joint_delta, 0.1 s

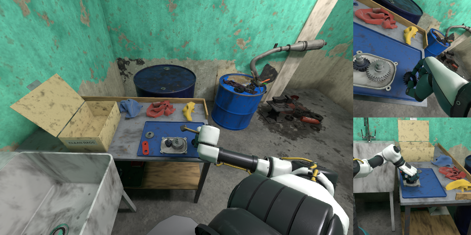R joints -26 57 124 11 -72 93, 361 -442 872, 13 9 -99, 59 -81 0, 10, tips 18 29 107, 18 63 108, 7 45 62, -10 42 56, -22 42 51. Torso joints 364. Base. Head -39 41. Camera 68 -59 1473, 57 -48 -67, -63 -78 1

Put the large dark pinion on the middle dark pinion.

R520521505545544416490t500508496i502488494m500499501r500500500l500500500 B500500500
